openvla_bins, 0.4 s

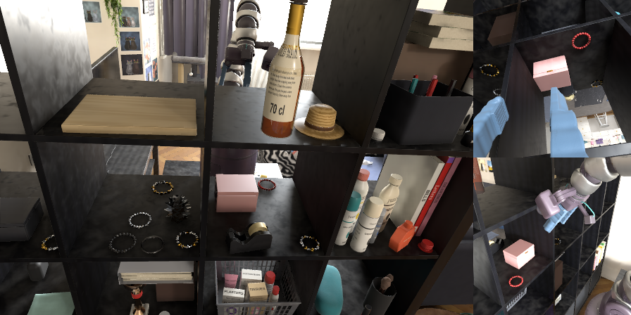R 19 -199 1093, -6 99 -9, 100 7 6, 69. Camera 660, 9 -86 -51

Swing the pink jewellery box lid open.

125 151 142 128 128 128 153
